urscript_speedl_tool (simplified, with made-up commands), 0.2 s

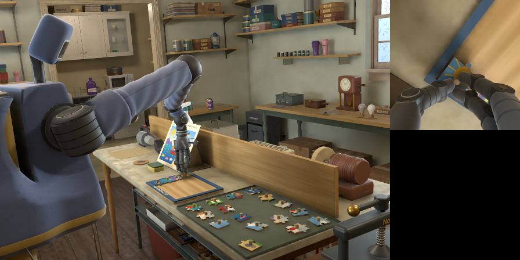R -102 603 2001, -2 100 -3, -46 -3 -89, 0, tips 0 -12 177, 15 14 178, -15 6 177. Base. Camera 656, -2 20 98, 100 8 0

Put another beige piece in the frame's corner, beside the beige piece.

speedl(in_tool([0.007, -0.001, 0.001, 0.00, 0.00, 0.00]), a=5)
rq_move(255)
set_thumb([0.000, 0.000, 0.000])
set_index([0.000, 0.000, 0.000])
set_middle([0.000, 0.000, 0.000])
set_base([0.000, 0.000, 0.00])
